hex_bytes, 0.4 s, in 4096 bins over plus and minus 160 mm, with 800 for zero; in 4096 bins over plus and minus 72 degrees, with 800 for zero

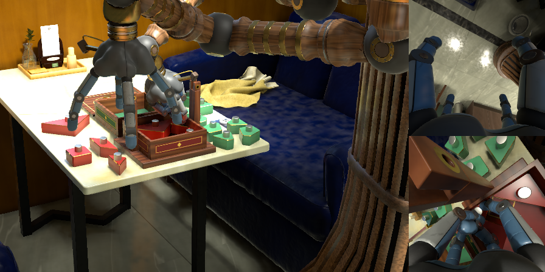R -73 813 2069, 34 89 32, -71 46 -54, 0, tips 0 13 157, 22 1 180, 0 -25 113, -15 1 176. L -157 537 1338, 0 100 0, -20 0 98, 195, tips 0 110 179, 110 0 179, 0 -110 179, -110 0 179. Base. Camera 895, 1 39 92, 100 -2 0

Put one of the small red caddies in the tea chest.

7F4815845800800800FFF800800800800800800800800800800800800800800800800800800000800800800800800800800800800800800800800800800
